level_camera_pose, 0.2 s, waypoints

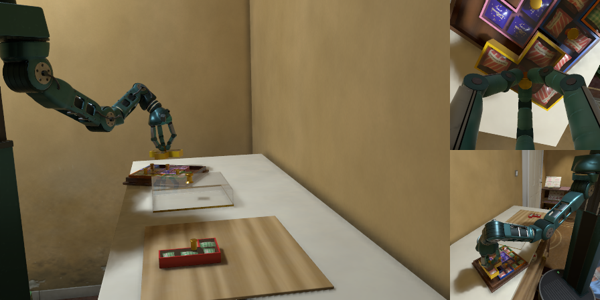R -255 305 1766, 12 99 -6, -97 13 20, 8, tips 0 -12 151, 11 6 151, -11 6 152. Base. Camera 1214, -1 18 98, 100 3 0
R436576692512599494403513520008t500500500i500500500m500500500 B500500500

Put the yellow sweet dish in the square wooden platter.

R436580692512599494403513520000t500509495i483493490m517495491
